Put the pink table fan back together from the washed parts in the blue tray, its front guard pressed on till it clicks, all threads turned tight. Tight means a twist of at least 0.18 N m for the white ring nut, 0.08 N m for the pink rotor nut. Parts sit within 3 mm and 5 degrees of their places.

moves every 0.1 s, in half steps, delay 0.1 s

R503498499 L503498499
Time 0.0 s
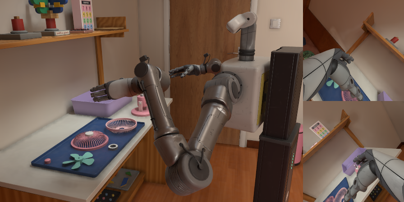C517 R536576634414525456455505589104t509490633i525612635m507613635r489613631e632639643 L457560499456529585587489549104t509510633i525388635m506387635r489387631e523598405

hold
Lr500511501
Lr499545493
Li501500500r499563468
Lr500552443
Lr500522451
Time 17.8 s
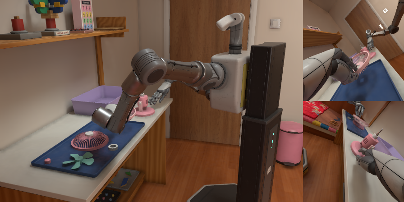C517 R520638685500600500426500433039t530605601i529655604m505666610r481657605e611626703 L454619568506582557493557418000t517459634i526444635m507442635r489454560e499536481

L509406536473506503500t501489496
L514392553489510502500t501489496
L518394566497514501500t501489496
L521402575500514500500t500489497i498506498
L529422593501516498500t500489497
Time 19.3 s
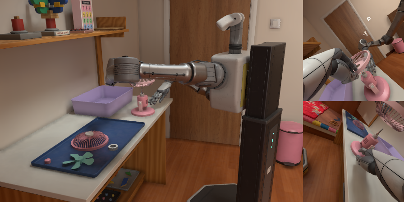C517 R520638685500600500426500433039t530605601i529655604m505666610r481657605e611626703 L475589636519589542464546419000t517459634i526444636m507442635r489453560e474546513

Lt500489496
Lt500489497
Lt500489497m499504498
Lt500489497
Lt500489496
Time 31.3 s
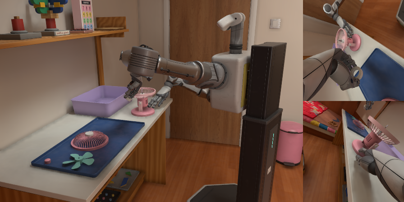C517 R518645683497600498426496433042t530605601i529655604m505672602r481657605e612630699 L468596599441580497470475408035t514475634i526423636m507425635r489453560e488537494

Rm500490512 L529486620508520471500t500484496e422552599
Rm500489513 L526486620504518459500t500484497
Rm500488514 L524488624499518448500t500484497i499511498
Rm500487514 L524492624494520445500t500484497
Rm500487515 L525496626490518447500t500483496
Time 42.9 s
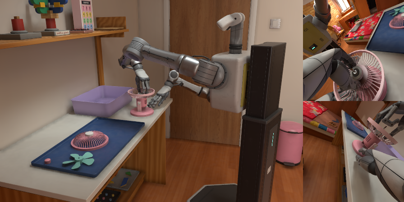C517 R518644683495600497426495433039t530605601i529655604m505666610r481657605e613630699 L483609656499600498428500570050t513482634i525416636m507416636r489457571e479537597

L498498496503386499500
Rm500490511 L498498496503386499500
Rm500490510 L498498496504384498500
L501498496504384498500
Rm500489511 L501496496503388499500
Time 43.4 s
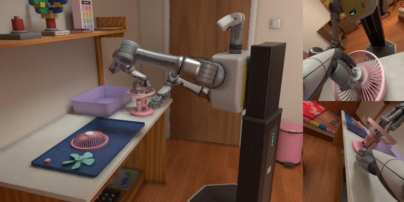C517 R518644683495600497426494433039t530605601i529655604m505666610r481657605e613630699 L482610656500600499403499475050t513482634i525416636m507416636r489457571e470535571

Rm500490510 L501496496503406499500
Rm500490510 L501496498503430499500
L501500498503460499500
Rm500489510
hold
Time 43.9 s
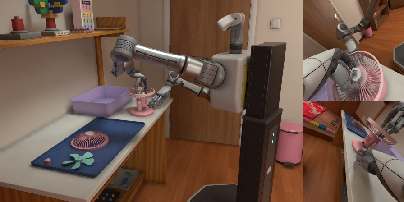C517 R518644683495600497426494433039t530605601i529655604m505666610r481657605e613630699 L483609656500600500437500422050t513482634i525416636m507416636r489457571e470529559

hold
Rm500489511
Rm500488512
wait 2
L499500497t501496500i500504500m500504500
Lt501495500i500505500m500506500
Rm500488512 Lt501495500i500506500m500506500
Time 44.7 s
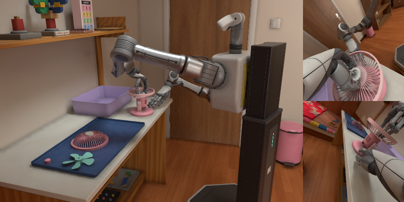C517 R518644683495600497426494433039t530605601i529655604m505665610r481657605e613630699 L482609656500600500437500423043t514480634i525420636m507421636r489457571e470529558

Lt500500499i500506500m500506500
Lt500501500i500506500m500506500
Li500506500m500501500
Rm500489512 Lt501493499i500502499m500502498
Lt501487498i499503499m500504498r500500497
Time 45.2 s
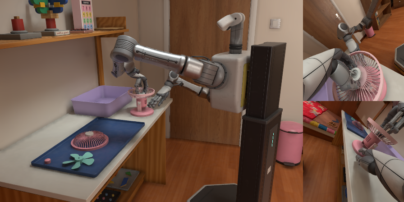C517 R518644683495600497426494433039t530605601i529655604m505666610r481657605e613630699 L483609656500600500437500423040t513481634i526426636m507424636r489457571e470529558

Lt501485498i499504499m500506498
Lt501486498i499505499r500500497
Rm500488512 L500498500500512500500t501486498i499507498m500507498r500500497
L500498500500536500500t501486497r500500497
L500498500500566500500t501486497r500500497e499528555
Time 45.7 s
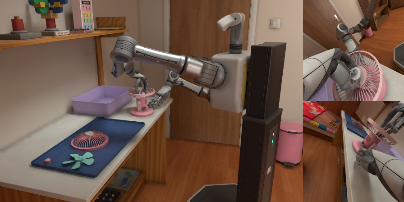C517 R518644683495600497426494433039t530605601i529655604m505666611r481657605e613630699 L482609656500600500424500435038t514479634i525425635m507424635r489457565e469531560

Rm500488511 L499498502500594500500t501486498r500499497
L499498502500608500500t501485498i499508499m500508498r500499497
Rm500489510 L500498500500612500500t501485498r500499497
L502498501499614502500t501486497i499508498r500499498
L502500501499616502500t501486497e539510612
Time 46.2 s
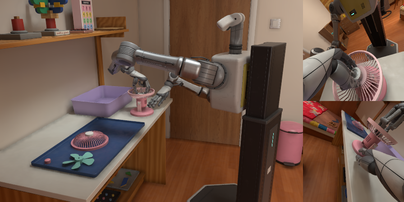C517 R518644683495600497426494433039t530605601i529655604m505665610r481657605e613630699 L482609656500600501401500515038t514478634i525425636m507424636r489455561e473539583

L502500501499614502500t501485497r500498499
L502498501499614502500t501486497
L502498501498614503500t501485497
L502498501498614503500t501485497
L502498501499614502500t501486497e538462541
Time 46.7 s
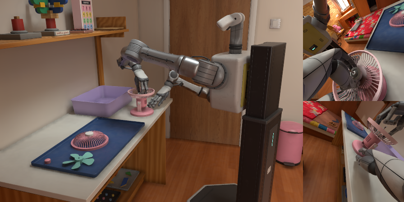C517 R518644683495600497426494433039t530605601i529655604m505666610r481657605e613630699 L482610656501600501462500592038t514478634i526424635m507424636r489453560e482536601

L503498499499614502500t501486497
L503498499501616503500t501486497
L503498499501616503500t501486497
Rm501489512 L500498500501614503500t500487498
L500498500500614500500t500487498i499509498e502452470
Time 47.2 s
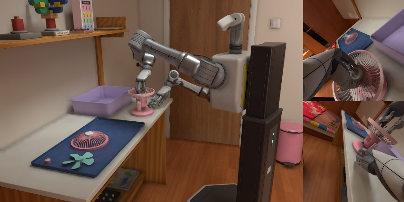C517 R518644683495600497426495433039t530605601i529655604m504666610r481657605e613630699 L482610656500600500559500581037t514477634i526424635m507425636r489453560e486523601

L502498501500614500500t500487498
Rm501489511 L502498501502616501500t500487497
L502498501502616501500t500487497
Rm501490510 L502498501501614498500t500487497
Rm501489511 L502498501501614498500t500487497e470490406
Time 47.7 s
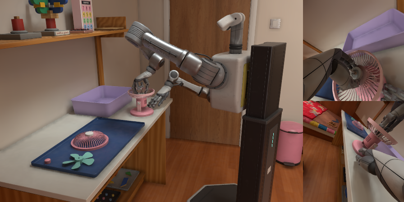C517 R518644683495600497426494433039t530605601i529655604m505666610r481657605e613630699 L482610656500600499600500492037t514477634i526424635m507424636r489453560e482514584

L503498499503616499500t500487497
Rm500489511 L504498498503604499500t500487498
L503498499503584499500t500487498
L503498499503556499500t500487498
L504498501501526498500t500487497e494504481
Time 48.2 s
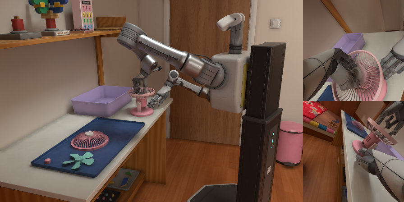C517 R518644683495600497426494433039t530605601i529655604m505666610r481657605e613631699 L482610656499600500562500422037t514478634i526424635m507425636r489453560e476516563

L504498501t500486497
Lt500486497
Rm500489510 Lt500486498
Lt500486498
L504498501501502498500t500493499i500504499m500504499
Rm500489511 L504498501501504498500t500500499i500501500m500501500
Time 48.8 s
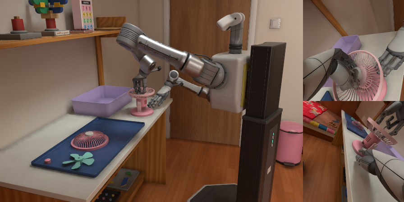C517 R518644683495600497426495433039t530605601i529655604m505666610r481657605e613630699 L482610656500600500560500420037t514478634i526424635m507425636r489453560e475516562

Rm500488512 Li500499500m500499500
L503498499500494500500t500501500
L503498499500478500500i500499500m500499500
L503498499500460500500t500501500i500499500m500499500
L500500500500436500500t499504500i500495500m500495499
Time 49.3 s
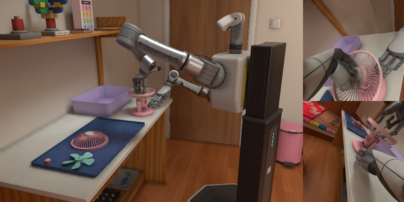C517 R518644683495600497426495433039t530605601i529655604m505666609r481657605e613630699 L482610656500600500566500425042t514480634i526423635m507422636r489453560e476515565

Rm500487513 L500500500500408500500i500494500m500493499r500502505e526488589
L500500500499390502500t500502500r500503507
L502498501498386503500t500499500m500498500r500503507
Rm500488513 L501500498499386502500r500501506
L501500498499386502500m500501500e529526588
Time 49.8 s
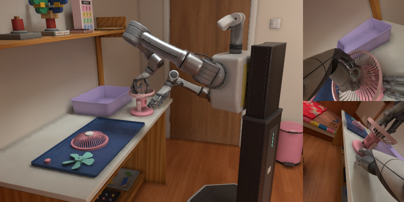C517 R518644683495600497426495433039t530605601i529655604m505666609r481657605e613630699 L482610656500600501600500501050t513483634i526417635m507415635r489457568e483515588

L501500498497384501500
Rm500489511 L501500498497384501500r500500501
Rm500489511 L499500497498386499500
L499500497500386500500
L499500497500386500500e496552527
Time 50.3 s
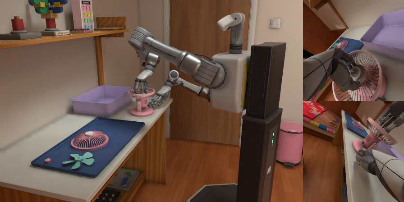C517 R518644683495600497426495433040t530605601i529655604m505666610r481657605e613630699 L482609656500600500550500586050t513482634i526417635m507416635r489457571e486526602

L498500496500386500500
L498500499500386500500
L498502496500388500500
L498500496501388498500
Rm500489511 L498500496501386498500e466528455
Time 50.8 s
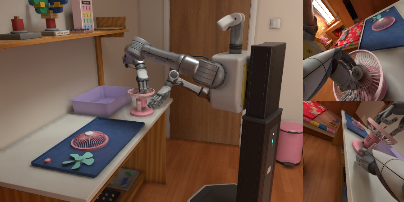C517 R518644683495600497426495433040t530605601i529655604m505666610r481657605e613630699 L482610656499600500453500588050t513482634i526417635m507416635r489457571e481537600

L498500496501386498500
Rm500488511 L499500497501386498500
L499498497501386498500
Rm500487512 L499498497501386498500
L501500496503386499500e473480394
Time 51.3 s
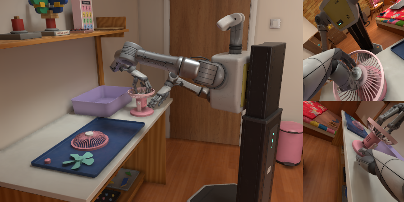C517 R518644683495600497426495433039t530605601i529655604m505666610r481657605e613630699 L482610656499600499400499506050t513482634i526417635m507416635r489457571e471538579

Rm500487512 L499498497503384499500
L499496497503396499500
Rm500487512 L501498498503416499500
Rm500488512 L501500498503444499500
L503498499503474499500
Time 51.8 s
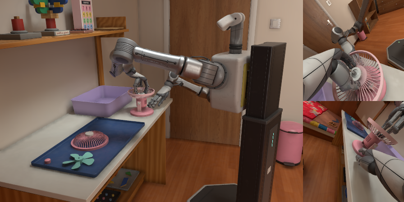C517 R518644683495600497426495433039t530605601i529655604m504665610r481657605e613630699 L482610656500600499432499426050t513482634i526417635m507416635r489457571e470530559

hold
Rm500486513
hold
Rm500486514
Rm500487513
Rm500486514 Lt500497500i500504500m500503500
Rm500487513 Lt501495500i500505500m500505500
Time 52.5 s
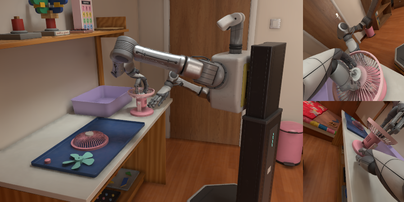C517 R518644683495600497426494433039t530605601i529655604m504665610r481657605e613630699 L482610656500600500437500422048t513481634i526417635m507417635r489457571e470530558

Li500505500
Lt500501500i500505500m500505500
L500500500i500505500m500505500
Rm501487512 Li500505500m500505500
Li499500500m500505500
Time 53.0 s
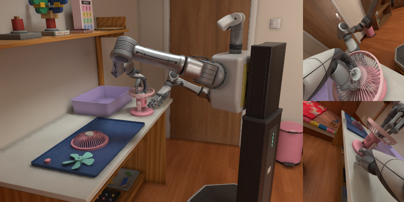C517 R518644683495600497426494433039t530605601i529655604m504665610r481657605e613630699 L482610656500600500437500422041t513481634i526424636m507424635r489457571e470530558

Lt500494499i499503499m500501499
Lt501489499i499505499m500503499r500500497
Lt501485498i499508499m500506498
Rm500488512 L499500497500514500500t501486498i499508498m500507498r500500497
L498500499500538500500t501486498i499510498m500508498r500500497
L498500499500566500500t501486498r500500497
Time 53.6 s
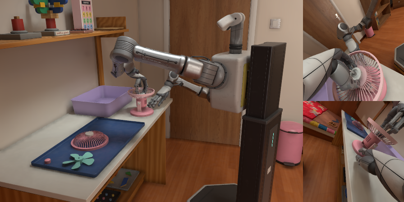C517 R518644683495600497426495433039t530605601i529655604m505666610r481657605e613630699 L482610656500600500431500427038t514478634i526425636m507425635r489456568e469532560

L500500500500592500500t500486498r500500497
L500500500500608500500t500486498m499509497r500499497e512532603
L500500500499614502500t500487497r500499497
L500500500499614502500t500487497r500499497
Rm501487513 L500500500499614502500t500487497
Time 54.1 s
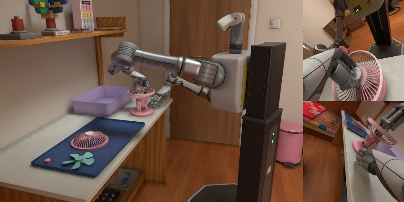C517 R518644683495600497426495433039t530605601i529655604m505666610r481657605e613630699 L482610656500600501400500506037t514478634i526425636m506425635r489455563e472539583

L499500502497614501500t500487498r500499498
L501500503499614502500t500487498e547490591
L502500501499614502500t500487498r499498499
L502500501498614503500t500487498
L502500501498614503500t500486498
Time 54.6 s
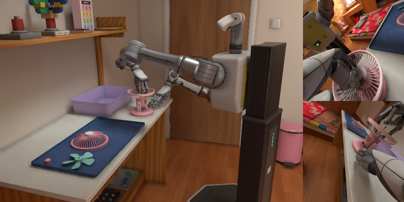C517 R518644683495600497426495433039t530605601i529655604m505666610r481657605e613630699 L482610655501600501452500588037t514479634i526425636m506425635r489453560e482536601

L502500501499616502500t500486498m500508498
L503500502500616500500t500486498
L503500502500614500500t500486498e516448494
L503500499501614503500t500486497
L503500499501616503500t500487497
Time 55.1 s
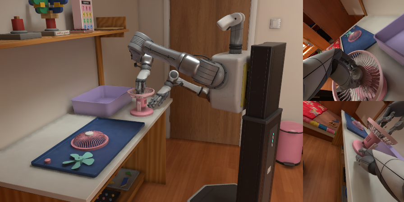C517 R518644683495600497426494433039t530605601i529655604m505666610r481657605e613630699 L481610656500600500559500581037t514478634i526425636m506425636r488453560e486523601

L503500499500616500500t500487497
L503500499500614500500t499487497
L503500499500614500500t499487497
L504500498500616500500t499486498e475478417
Rm500487512 L504500498501616498500t499486498
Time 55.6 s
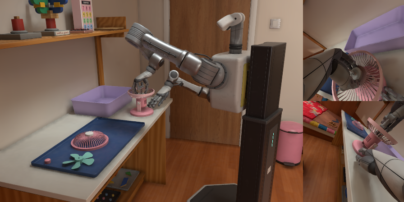C517 R518644683495600497426494433039t530605601i529655604m505666610r481657605e613630699 L481610656500600499600500502037t514478634i526425636m506425636r488453560e482515584

L504500498501614498500t499486498
L504500498501604498500t499486497
L504500498501584498500t499486497e478514426
L502498497503556499500t499486497
L502498497503526499500t499487497
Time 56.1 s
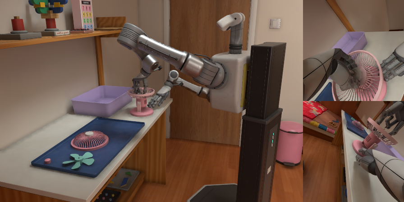C517 R518644683495600497426495433039t530605601i529655604m505665610r481657605e613630699 L482610656499600499565500424037t514478634i526425636m506425636r488453560e475516564

L502500497501508498500t499486497
Lt499486497
Lt499487497
Rm500487513 Lt499493499i499505499m500504499
L502500497500504500500t500500501i500501500m500501500
Lt500501500i500499500m500499500
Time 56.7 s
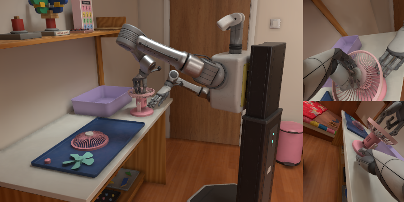C517 R518644683495600497426495433039t530605601i529655604m505666610r481657605e613630699 L482610656500600500560500420038t514479634i526425636m506424636r488453560e475517562

L502500497500496500500
L501500498501480498500t500501500i500499500m500499500
L501500498500460500500t500501500
L503500499498436499500t499505500i500495500m500495500e516488562
L503500499498410499500i499492499m500492499r500502505
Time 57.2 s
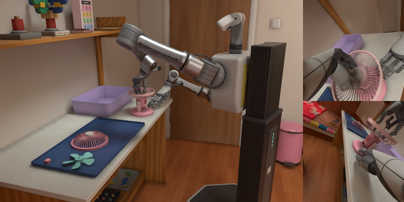C517 R518644683495600497426495433039t530605601i529655604m505666610r481657605e613630699 L482610656500600500574500432043t513481634i527421636m506421636r488453560e477516568

L502498501499392502500t500502500m500493499r500501505
L502498501499386502500t500499500i499498499m500498499r500501506e536506607
Rm501488513 L502498501499386502500i500501500m500501500r501501506
L501500498499386502500
Rm500488512 L501500498497386501500r500502504
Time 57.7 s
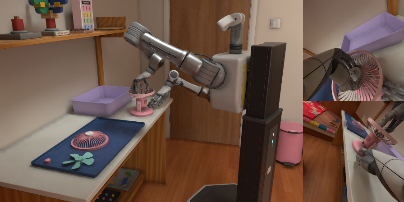C517 R518644683495600497426495433040t530605601i529655604m505666610r481657605e613630699 L482610656500600501598500522051t513483634i526416635m506415635r489455569e484518592

Rm500487513 L501500498498386499500r500501502
Rm500489511 L501500498500386500500e511546554
L501500498500388500500
L499500497498388499500e501546530
L499502497498386499500e499538519
